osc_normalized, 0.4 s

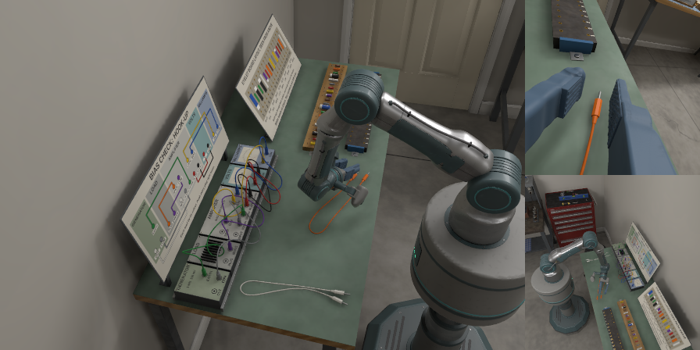R 415 -213 63, -35 -83 -43, -93 36 8, 32. Base. Camera 252 995 1328, 26 -63 -73, -94 -33 -5

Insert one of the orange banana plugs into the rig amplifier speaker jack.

[-0.003, -0.005, -0.117, 0.000, 0.082, 0.035, 0.29, 0.000, 0.000, 0.000]
